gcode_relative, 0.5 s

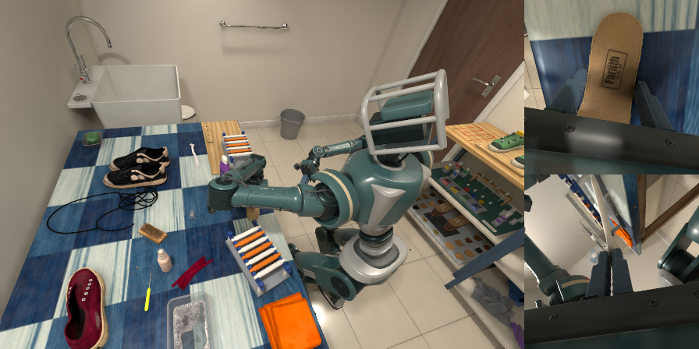R 251 98 841, -53 81 -26, -22 -43 -88, 5. L 332 295 755, -21 14 -97, 54 84 0, 60. Base. Camera -219 695 1594, 57 -45 -69, -54 -84 10

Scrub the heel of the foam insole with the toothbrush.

T1 G91 G1 X-9.3 Y54.2 Z-12.5 A-0.4 B0.3 C-6.0 S0.0
T2 G91 G1 X23.6 Y-28.5 Z1.1 A0.1 B0.1 C16.1 S54.3
